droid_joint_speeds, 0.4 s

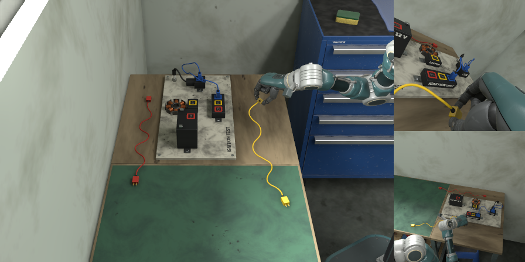R joints -25 26 33 134 -8 -85 53, 320 -498 103, 15 -29 -95, 37 -87 33, 6, tips 15 32 124, 15 61 125, 7 45 63, -10 43 56, -22 42 51. Torso joints 739. Base. Camera 1163 577 1096, -36 -67 -65, -88 48 -1

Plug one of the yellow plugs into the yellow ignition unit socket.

[0.23, -0.14, 0.17, -0.17, -0.06, 0.17, 0.34, 1.00, 0.000, 0.000, 0.000, 0.000, 0.000, 0.000, 0.000, 0.000, 0.000, 0.000, 0.000, 0.000, 0.000, 0.000, 0.000, -0.001, 0.000, 0.000, 0.000]
